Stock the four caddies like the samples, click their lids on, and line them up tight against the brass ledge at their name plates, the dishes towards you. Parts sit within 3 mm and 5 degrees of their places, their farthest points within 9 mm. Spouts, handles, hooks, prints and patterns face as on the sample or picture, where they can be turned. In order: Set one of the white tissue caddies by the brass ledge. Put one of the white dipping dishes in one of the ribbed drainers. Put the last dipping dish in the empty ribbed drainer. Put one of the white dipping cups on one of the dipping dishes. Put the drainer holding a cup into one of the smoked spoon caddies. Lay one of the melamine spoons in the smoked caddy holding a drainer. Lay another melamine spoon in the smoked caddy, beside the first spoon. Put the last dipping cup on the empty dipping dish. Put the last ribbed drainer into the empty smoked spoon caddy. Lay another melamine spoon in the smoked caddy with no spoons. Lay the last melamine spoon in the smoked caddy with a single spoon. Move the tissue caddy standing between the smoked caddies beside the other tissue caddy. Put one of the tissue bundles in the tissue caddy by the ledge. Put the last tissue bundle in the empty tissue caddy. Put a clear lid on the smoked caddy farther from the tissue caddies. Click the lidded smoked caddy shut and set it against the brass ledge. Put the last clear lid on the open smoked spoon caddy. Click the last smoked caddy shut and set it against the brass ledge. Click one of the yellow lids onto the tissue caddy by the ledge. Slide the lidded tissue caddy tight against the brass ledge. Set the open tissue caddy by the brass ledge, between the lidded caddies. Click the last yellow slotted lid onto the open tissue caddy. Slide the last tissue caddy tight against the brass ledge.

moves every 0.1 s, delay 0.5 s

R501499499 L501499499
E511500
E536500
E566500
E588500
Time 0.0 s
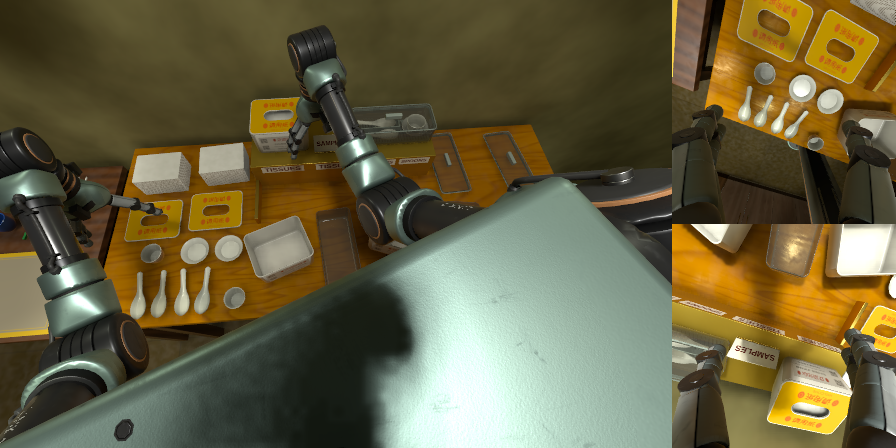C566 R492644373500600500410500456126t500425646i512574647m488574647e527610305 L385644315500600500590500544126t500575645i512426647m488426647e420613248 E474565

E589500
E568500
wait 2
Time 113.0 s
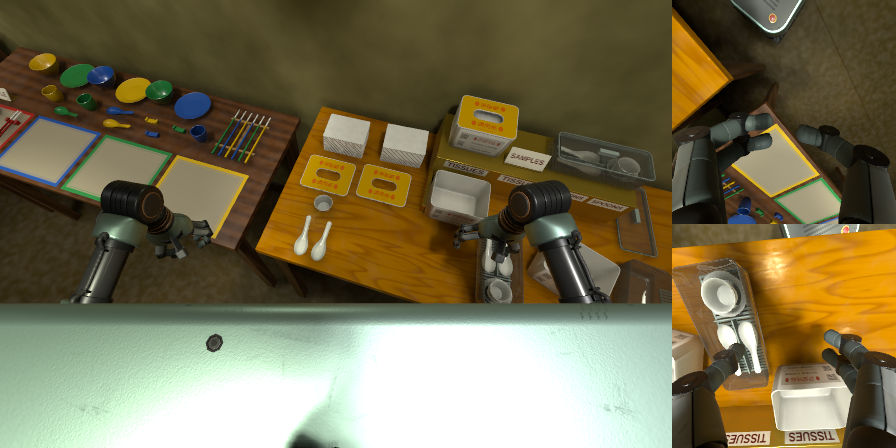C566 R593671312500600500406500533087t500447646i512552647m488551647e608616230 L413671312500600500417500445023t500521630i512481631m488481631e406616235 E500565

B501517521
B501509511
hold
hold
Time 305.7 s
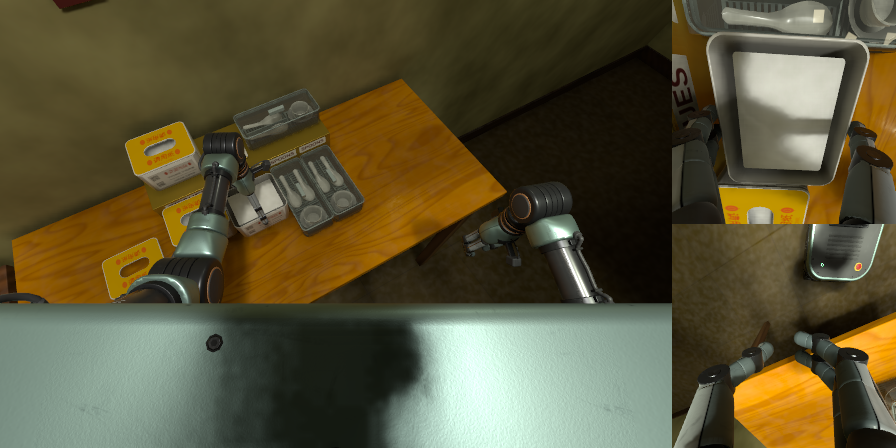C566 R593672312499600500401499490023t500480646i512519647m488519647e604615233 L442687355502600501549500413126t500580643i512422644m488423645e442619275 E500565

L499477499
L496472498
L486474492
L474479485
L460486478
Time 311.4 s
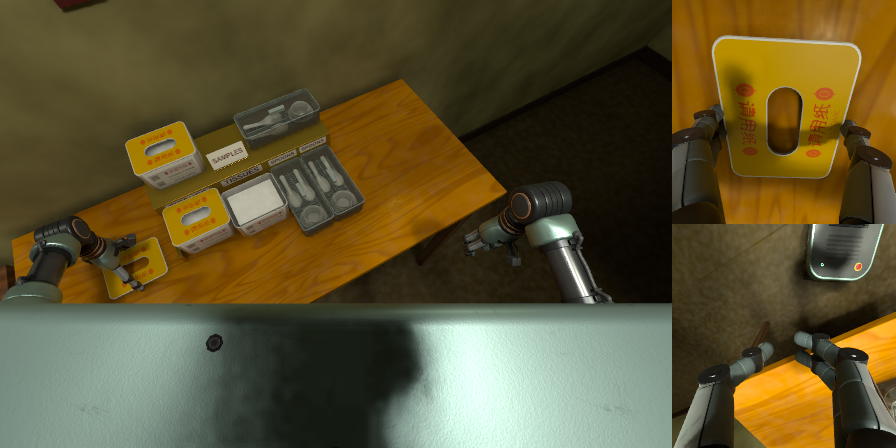C566 R593672312499600500401499490023t500480646i512519647m488519647e604615233 L356703309500600500551500414126t500572646i512428647m488428647e391607248 E500565

L543467514
L550479517
L554489519499501500500
L556496519
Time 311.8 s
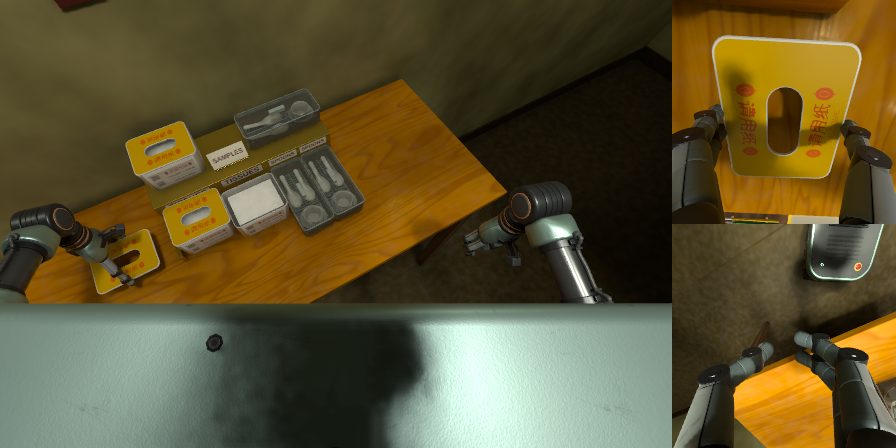C566 R593672312499600500401499490023t500480646i512519647m488519647e604615233 L358687310500600500551500414126t500572646i512428647m488428647e383599240 E500565

L556499519
L555500518
L555500518
L554501518
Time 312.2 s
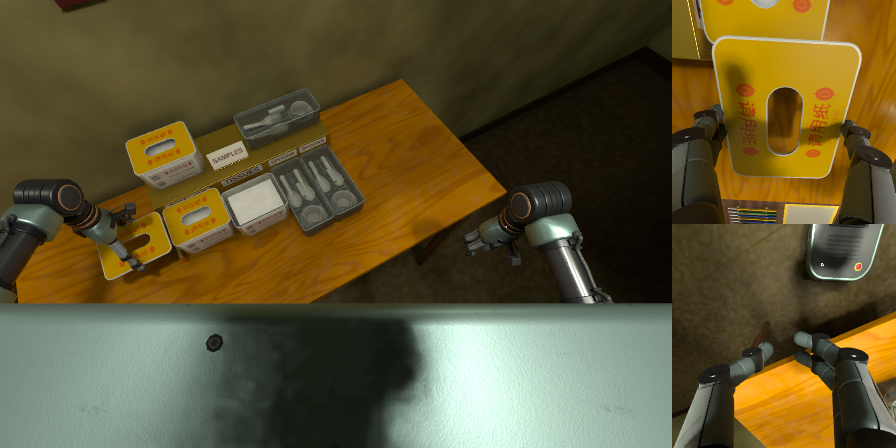C566 R593672312500600500401500490023t500480646i512519647m488519647e604615233 L375673316500600500551500414126t500572646i512428647m488428647e381598239 E500565

L555501519
L556501519
L556500519500501500500
L555501518
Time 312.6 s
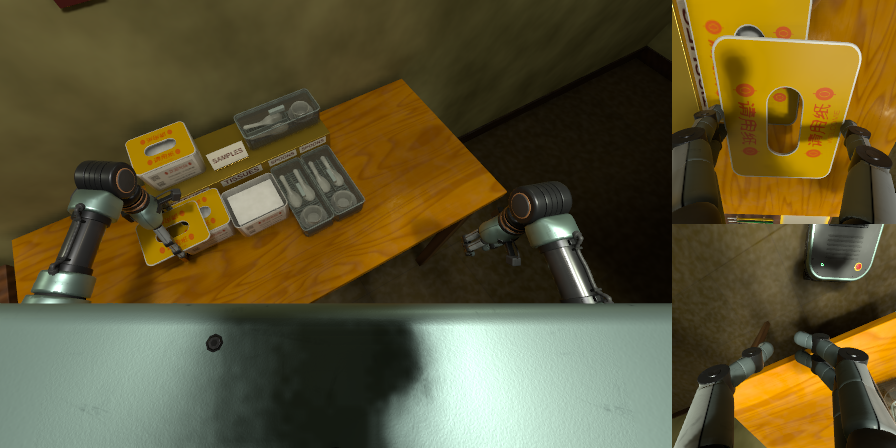C566 R593672312499600500401499490023t500480646i512519647m488519647e604615233 L399672325500600499550499413126t500572646i512428647m488428647e399613246 E500565

L554502518
L549503517
L543504515
L530507510
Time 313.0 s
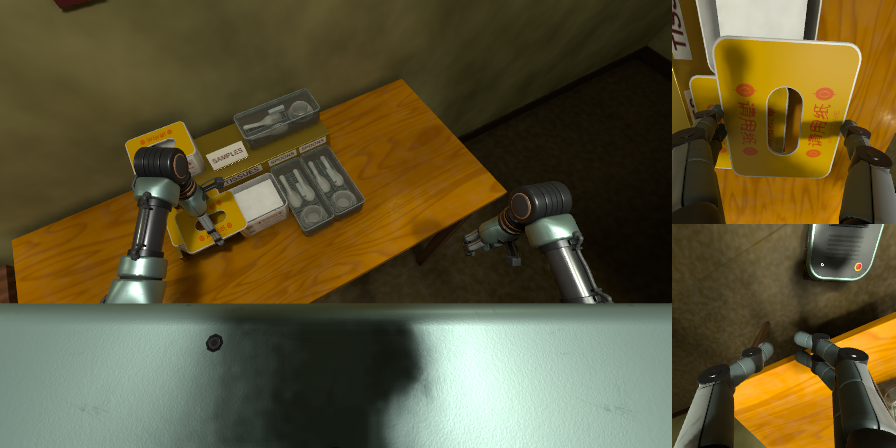C566 R593672312500600500401500490023t500480646i512519647m488519647e604615233 L423673333500600499550499413126t500572646i512428647m488428647e423623254 E500565

L518508505
L508505502
hold
hold
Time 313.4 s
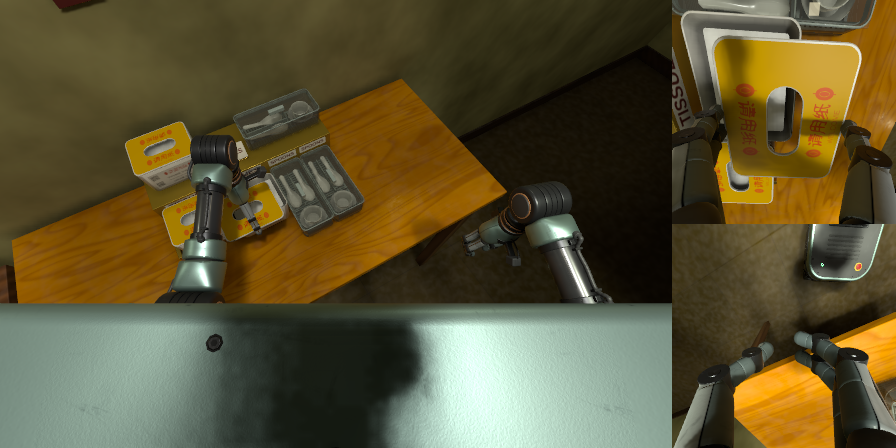C566 R593672312499600500401499490023t500480646i512519647m488519647e604615233 L445674341500600499549499413126t500572646i512428647m488428647e445624263 E500565

hold
hold
hold
hold
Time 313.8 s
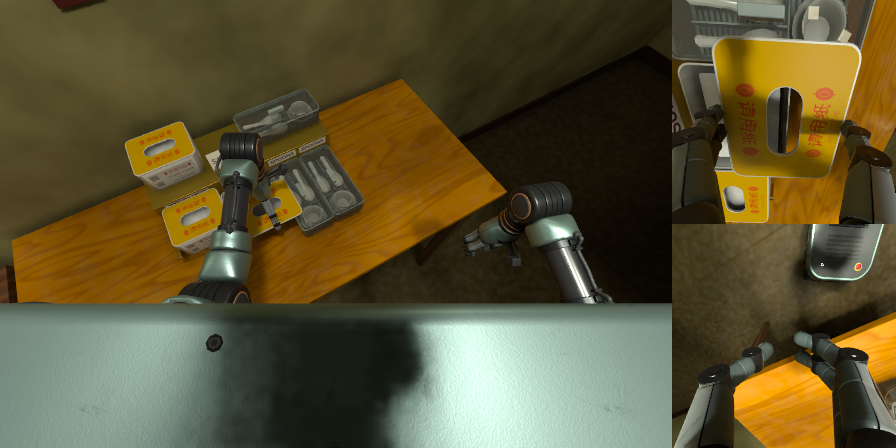C566 R593672312499600500401499490023t500480646i512519647m488519647e604615232 L455677344499600499549499413126t500572646i512428647m488428647e453622265 E500565

hold
L498499498
hold
hold
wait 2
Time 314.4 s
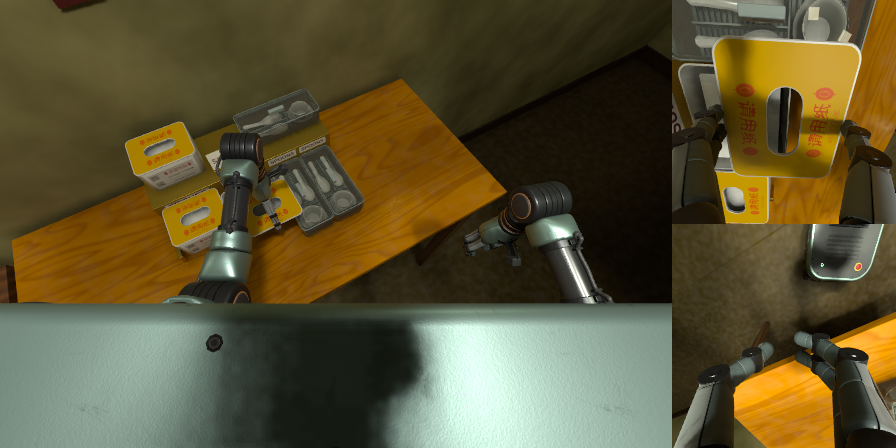C566 R593672312499600500401499490023t500480646i512519647m488519647e604615233 L455677345500600499549499413126t500572646i512428647m488428647e453622265 E500565

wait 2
L494501504
L487503510
L479504516501500499500
L475506519
L477506517
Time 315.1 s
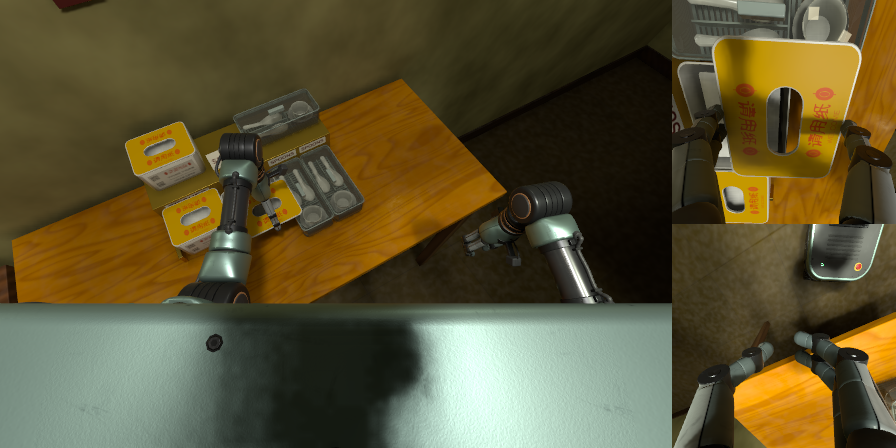C566 R593672312499600500401499490023t500480646i512519647m488519647e604615233 L455677344500600499549499413126t500572646i512428647m488428647e453622265 E500565

L483505512t500493502i500507502m500507502
L491505506t500498501i500502501m500502501
L496506502t500501500i500499500m500499500
Lt500502500i500497499m500497500
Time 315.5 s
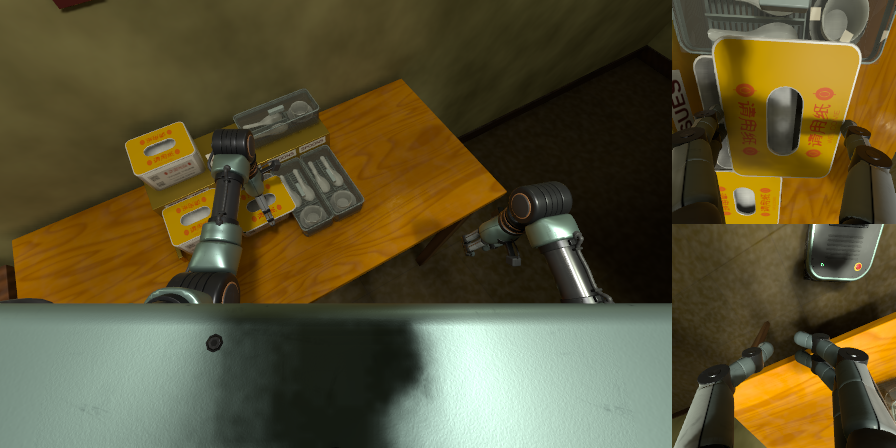C566 R593672312499600500401499490023t500480646i512519647m488519647e604615233 L449679350500600500549500413126t500572646i512428647m488428647e448621269 E500565

Lt500503499i500497499m500497499
Li500497499m500497499
Lt500502499
Lt500502499i500498499m500498499
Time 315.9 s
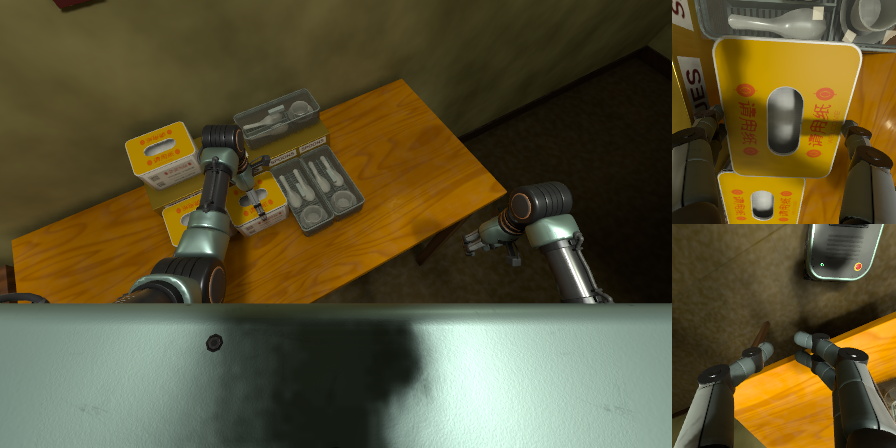C566 R593672312499600500401499490023t500480646i512519647m488519647e604615232 L443682354501600500549499413126t500574646i512428647m488428647e443618275 E500565

hold
hold
L500497498
L499495498
L499493498
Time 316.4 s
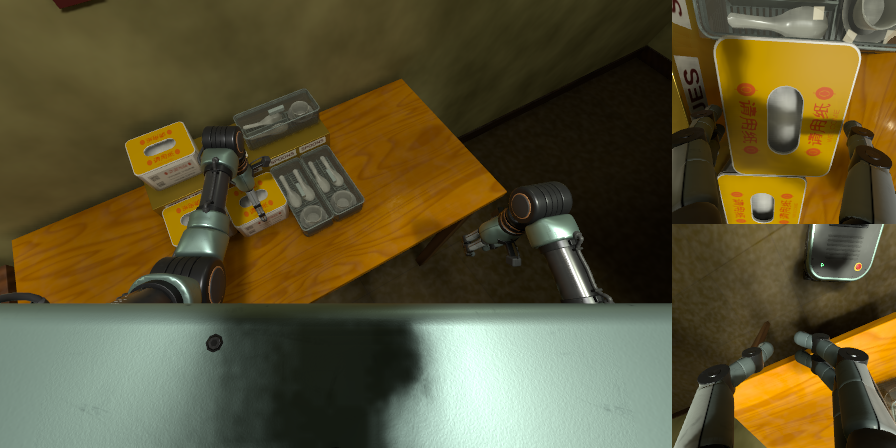C566 R593672312499600500401499490023t500480646i512519647m488519647e604615232 L443683355500600500549500413126t500577645i512424646m488424646e442618275 E500565

L499492498
L499494499
hold
hold
Lt500494501i500505501m500505501
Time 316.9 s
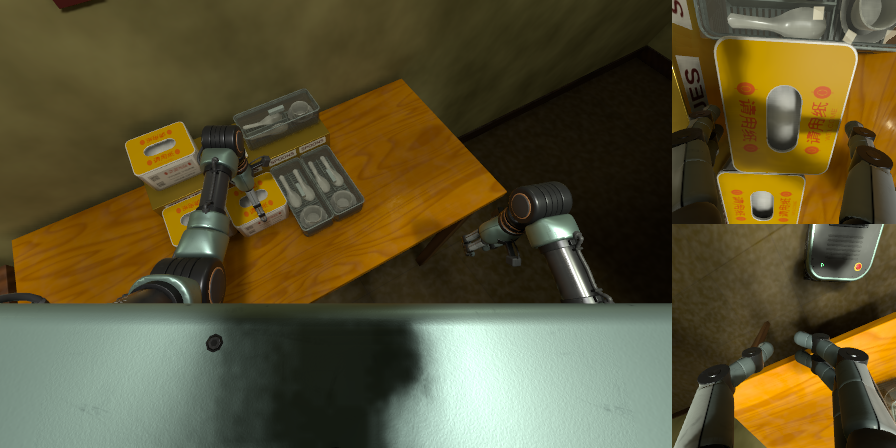C566 R593672312499600500401499490023t500480646i512519647m488519647e604615232 L443681354500600500549500413126t500578644i512423645m488423645e442619275 E500565

Lt500485501i500513501m500513501
Li500511501m500511501
Lt500489500i500513500m500513500
Lt500499500i500501500m500501500
Lt500499501i500503501m500503501
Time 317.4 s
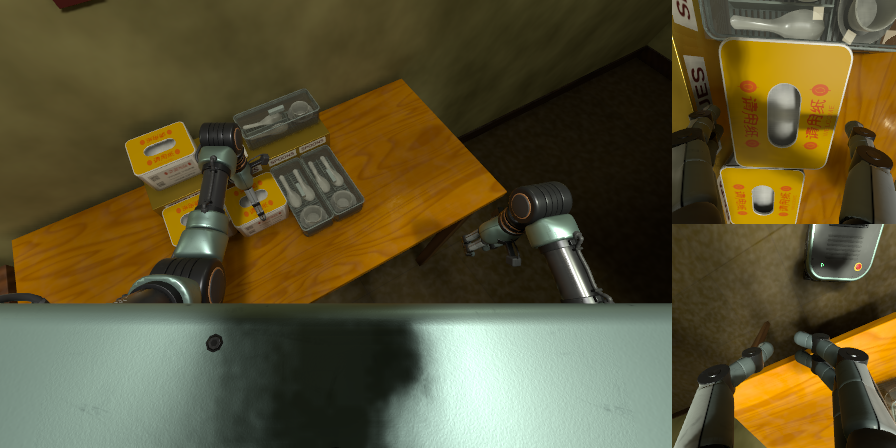C566 R593672312499600500401499490023t500480646i512519647m488519647e604615232 L443680354500600500549500413126t500578644i512423645m488423645e442619275 E500565

Lt500502500i500503500m500503500
Lt500499500
Lt500497499
Lt500499500i500500499m500500499
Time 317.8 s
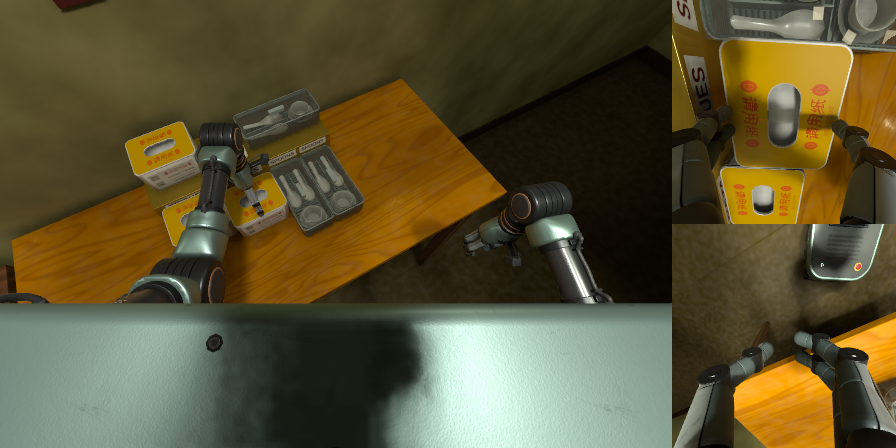C566 R593672312499600500401499490023t500480646i512519647m488519647e604615233 L443680354500600500549500413107t500562645i512438647m488438647e442619275 E500565

Lt500495501i500503501m500503501
Lt500501500i500501500m500501500
L500500498t500496501i500504501m500504501
L500503498t500498499i500502499m500502499
L500508499t500499500i500499500m500499500
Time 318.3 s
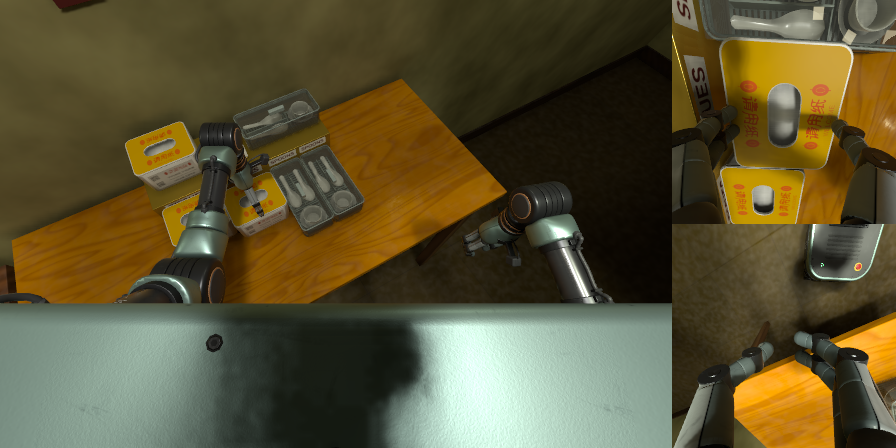C566 R593672312499600500401499490023t500480646i512519647m488519647e604615232 L443680354500600500549500413103t500561646i512442647m488442647e442619275 E500565

L499514499t500497500i500502500m500502500
L500520497t500491501i500506501m500506501
L500524497t500488501i500508501m500508501
L500526497
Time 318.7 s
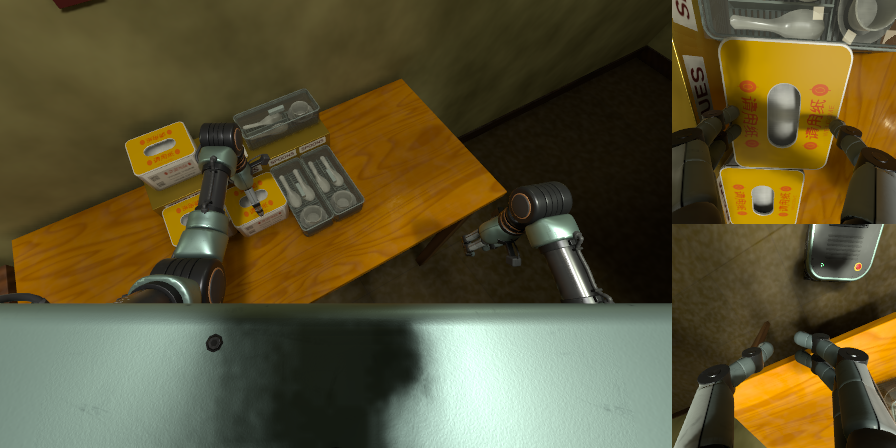C566 R593672312499600500401499490023t500480646i512519647m488519647e604615232 L443680354500600500549500413099t500559646i512444647m488444647e442619275 E500565

L500526496t500488501i500506501m500506501
L500524496t500489501i500504501m500504501
L500513496t500491501i500502501m500502501
L500501497t500495501i500499500m500499500
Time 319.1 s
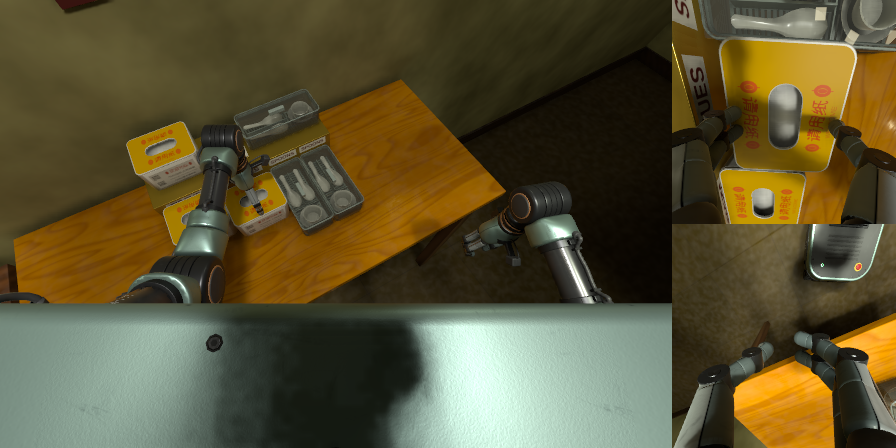C565 R593672313499600501401499490023t500480646i512519647m488519647e603616235 L442681357500600501549501413096t500559645i512446647m488446646e442618278 E500565

L500498498t500499501i500498500m500498500
L500497498i500498500
Li500497500m500497500
hold
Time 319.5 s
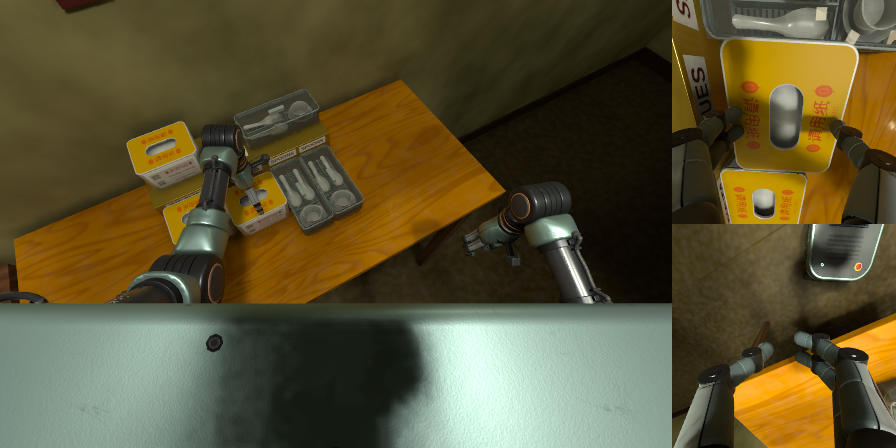C565 R593672313499600501401499490023t500480646i512519647m488519647e603616235 L442681357500600502549501413096t500560645i512446646m488446646e441618279 E500565

Li500499500m500499500
hold
hold
hold
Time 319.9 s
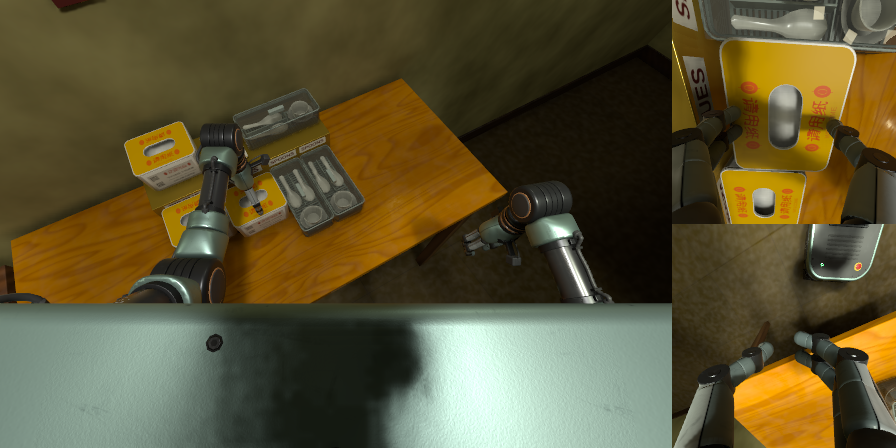C566 R593672312499600500401499490023t500480646i512519647m488519647e604615232 L443680354500600500549500413096t500557646i512445646m488444646e443619274 E500565

L499499500
L499499500
hold
hold
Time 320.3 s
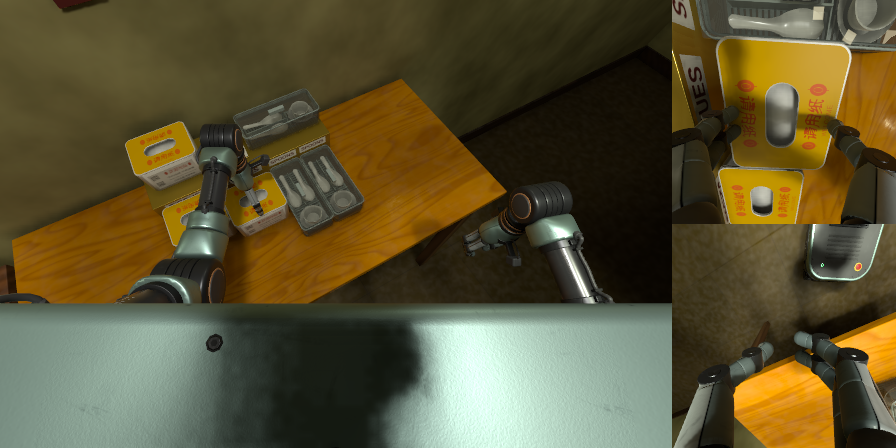C566 R593672312499600500401499490023t500480646i512519647m488519647e604615233 L443680354500600500549500413097t500558646i512443646m488443646e442619275 E500565

hold
L500502498
L501506497501501501500
L500507499
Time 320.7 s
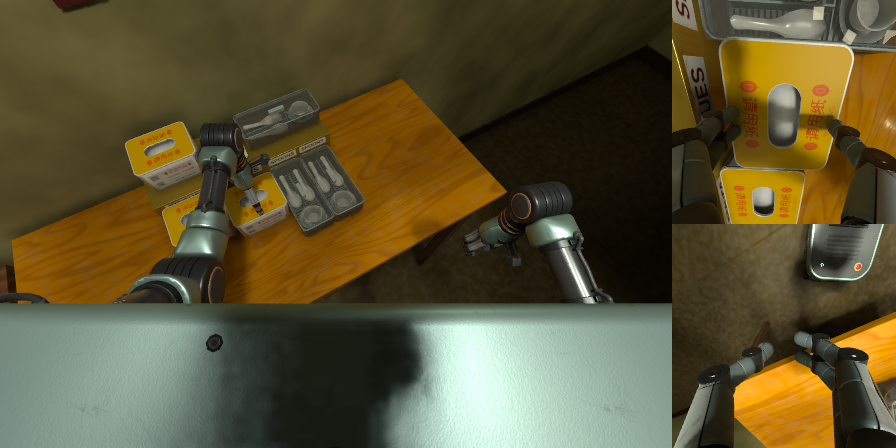C566 R593672312499600500401499490023t500480646i512519647m488519647e604615232 L442680355500600500549500413097t500558646i512443646m488443646e442619275 E500565

L497506503
L494505508
L492504511
L491503512t500498500
L490503511t500497500
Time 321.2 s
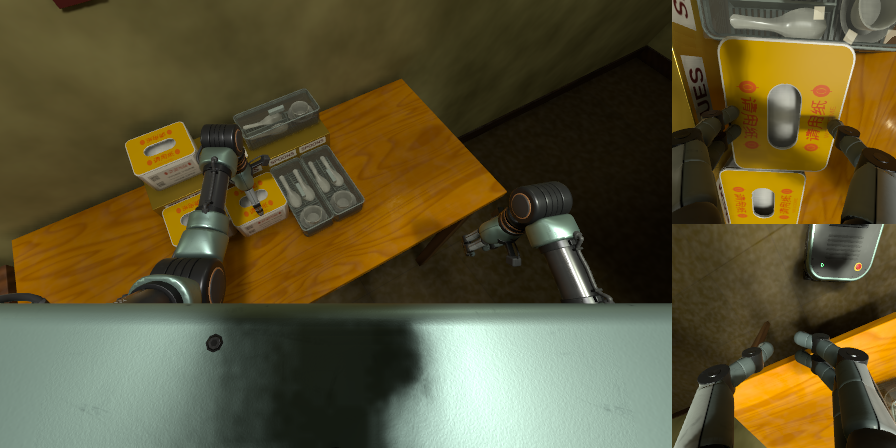C566 R593672312499600500401499490023t500480646i512519647m488519647e604615233 L443681355500600501549501413098t500558646i512443646m488443646e443619274 E500565

L492503507
L496502502t500496501i500498501
L499502498i500497501
L500502496m500498501
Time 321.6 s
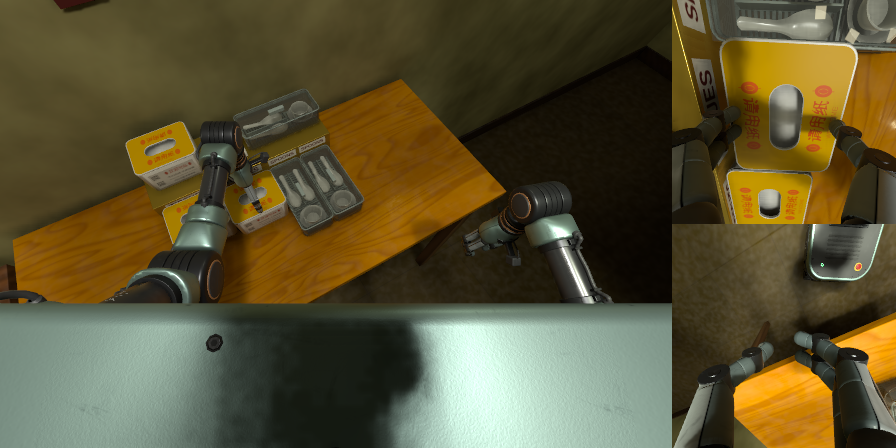C565 R593672312499600500401499490023t500480646i512519647m488519647e603615234 L441681359500600501548501412098t500560645i512445646m488444646e441617279 E500565

L500502495i500497500
Lt500498500m500500501
Lt500499500i500499499m500501500
Lt500498500
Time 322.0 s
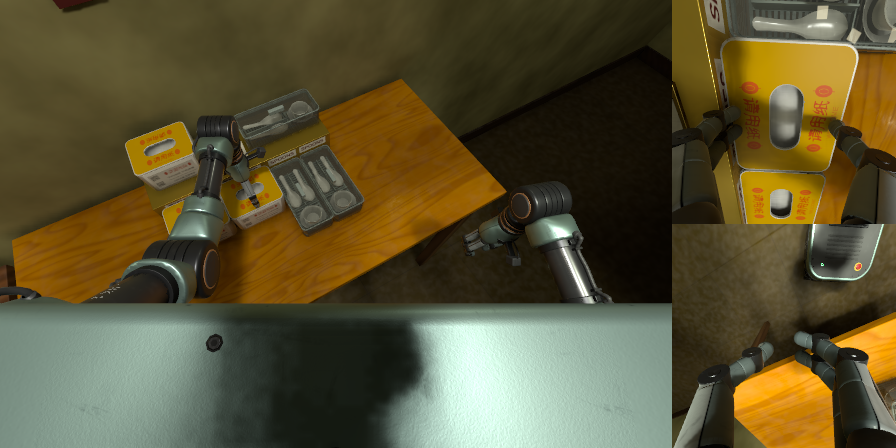C566 R593672312499600500401499490023t500480646i512519647m488519647e604615233 L439681361500600501548501412097t500559645i512445647m488445646e440615282 E500565

Lt500495500i500503500m500504500
L499496499t500492501i500506501m500506501
L499491498t500494501
L499490498t500505500i500499500m500499500
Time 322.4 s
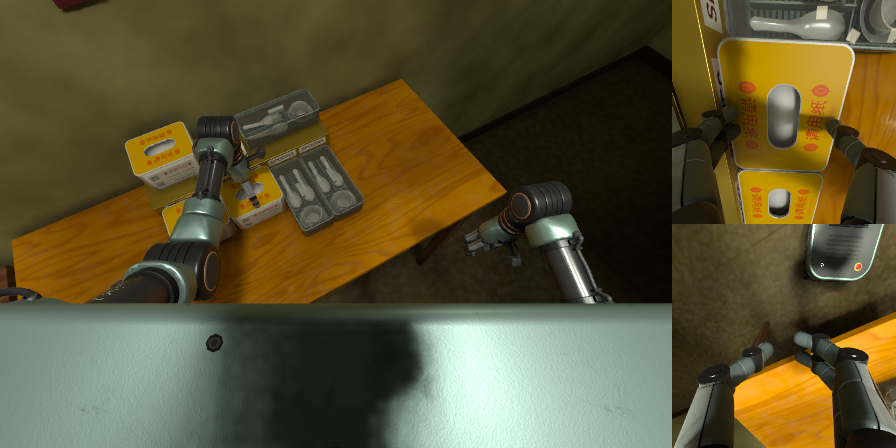C566 R593672312499600500401499490023t500480646i512519647m488519647e604615233 L439681360500600501548501412097t500556646i512442647m488442647e440615280 E500565

Lm500497499
Li500497499
L500499499
hold
hold
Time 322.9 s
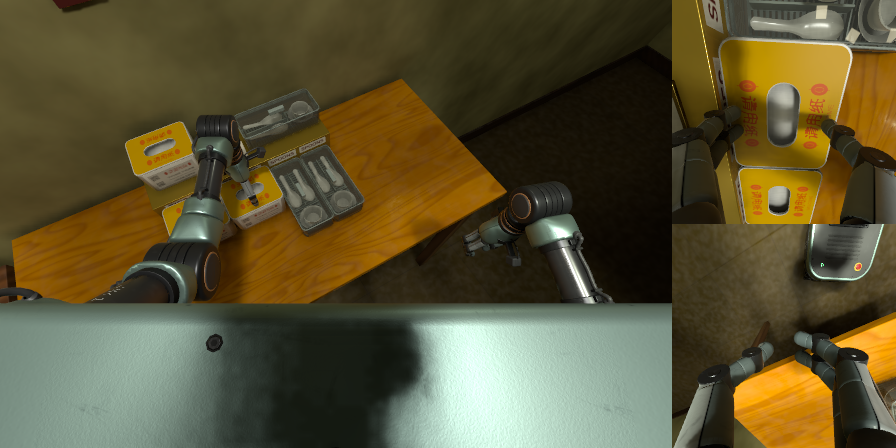C566 R593672312499600500401499490023t500480646i512519647m488519647e604615232 L439679360500600500548501412087t500550646i512446647m488447648e440616280 E500565

L500497500
L500496501
hold
hold
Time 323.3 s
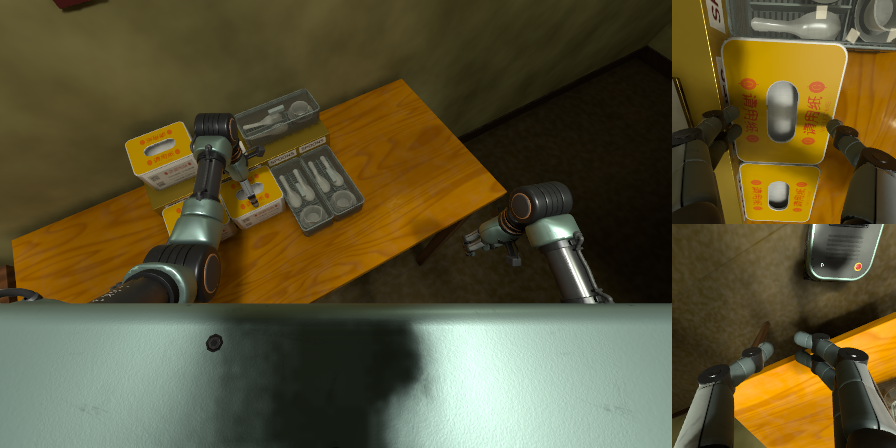C566 R593672312499600500401499490023t500480646i512519647m488519647e604615233 L439678360500600501548501412096t500557646i512444647m488444647e440616280 E500565

hold
hold
hold
L500499498
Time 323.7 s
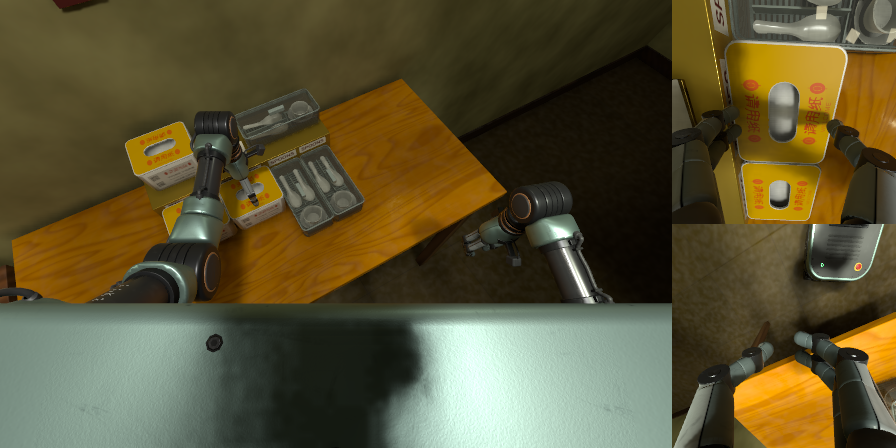C566 R593672312499600500401499490023t500480646i512519647m488519647e604615232 L439677360500600501548501412097t500557646i512444647m488444647e441616280 E500565

hold
L500499498
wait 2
L499493498
L498487497
L494482491
L490481481
L482485468
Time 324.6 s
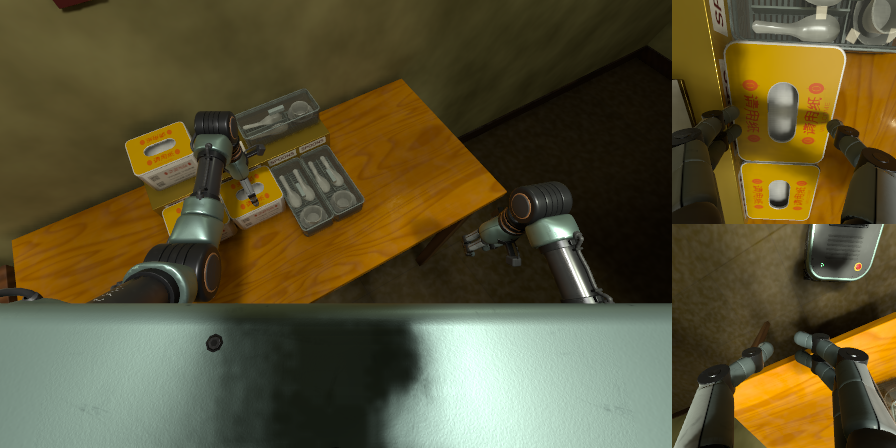C566 R593672312499600500401499490023t500480646i512519647m488519647e604615232 L440677360500600501548501412097t500557646i512444647m488444647e441616280 E500565

L475493457
L472499451
L472502450
L472503449499500499500
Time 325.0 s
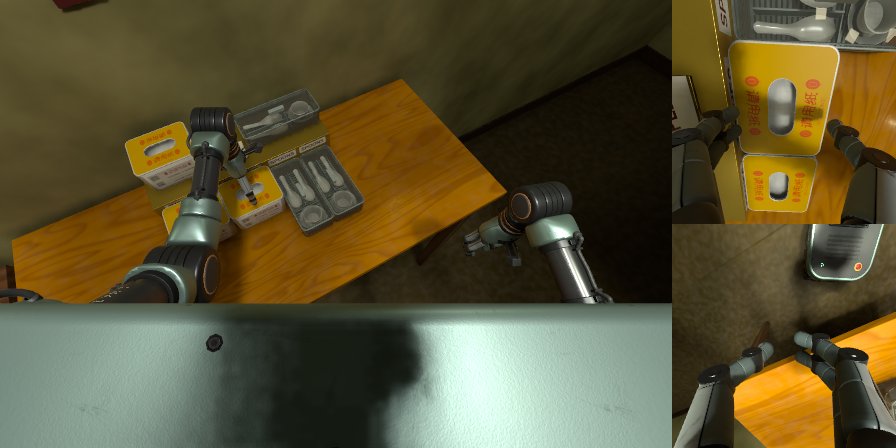C566 R593672312499600500401499490023t500480646i512519647m488519647e604615232 L439673359499600501548501412097t500557646i512444647m488444647e440617278 E500565

L472503450
L474503454
L477502459
L483501468499500500500
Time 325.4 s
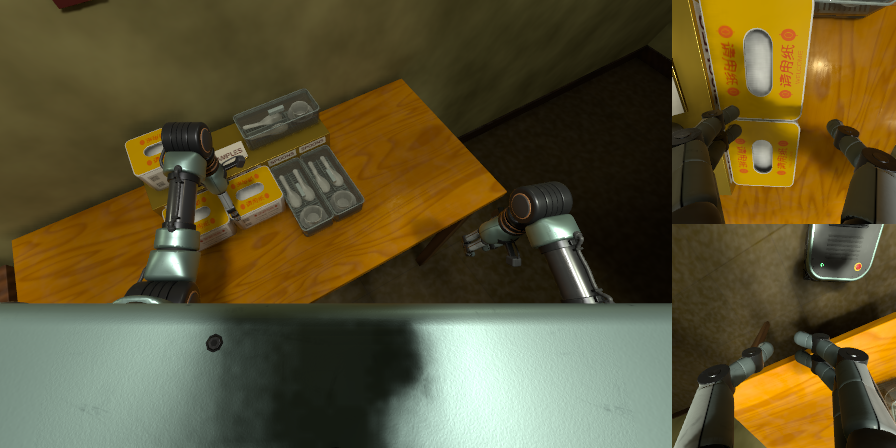C566 R593672312499600500401499490023t500480646i512519647m488519647e604615232 L430669343499600501548501412097t500557646i512444647m488444647e430622263 E500565

L489501478
L494500489
hold
hold
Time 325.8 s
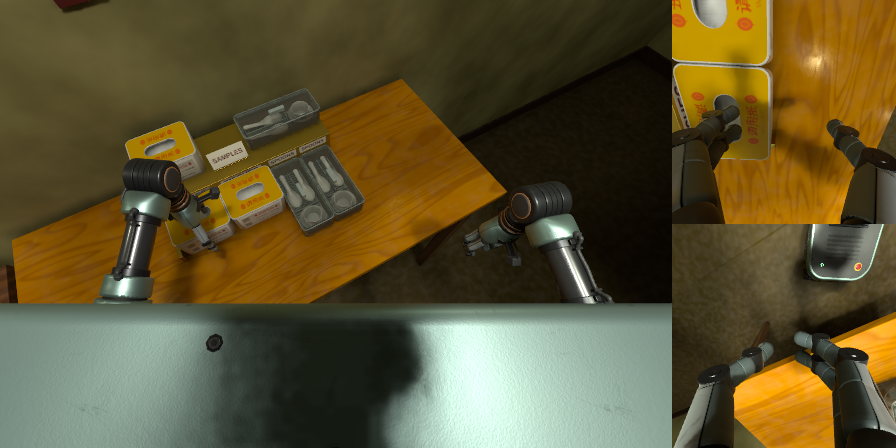C566 R593672312499600500401499490023t500480646i512519647m488519647e604615233 L418671322500600501548500412097t500557646i512444647m488444647e412621243 E500565

hold
hold
hold
hold
